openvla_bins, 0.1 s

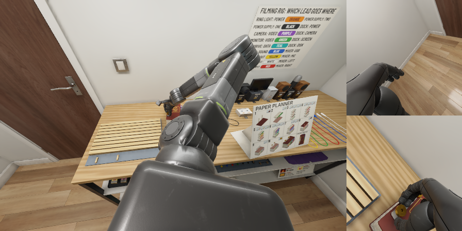R -33 -21 795, -1 72 69, -41 -63 66, 29, tips 15 25 125, 24 69 126, 6 69 125, -10 40 66, -21 39 60. L -349 321 -181, -1 72 69, 97 16 -16, 96, tips 15 12 123, 21 -106 124, 4 -106 125, -13 -107 122, -28 -104 102. Base. Head -77 44. Camera 623, 1 -72 -69

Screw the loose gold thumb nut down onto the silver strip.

128 128 128 128 128 129 48 128 129 128 128 127 128 128 127 128 128 128 128 128 128 128 128 128 128 128 128 128 255 128 128 128 128 128 128 128 128 128 128 128 128 128 128 128 128 128 128 128 128
